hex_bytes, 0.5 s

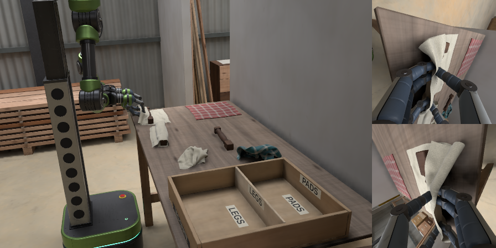R -286 634 1925, 66 72 23, -72 69 -9, 0, tips 0 -9 143, 12 4 145, -12 3 145. L -311 634 2034, 69 72 8, 69 -69 23, 0, tips 0 9 143, 12 -4 145, -12 -3 145. Base. Camera 685, -2 35 94, 100 4 0

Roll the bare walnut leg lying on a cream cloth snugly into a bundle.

7FD77082A800800800FFD80080080080080080080080880E7F9893824800800800FFF800800800800800800800800800800800800
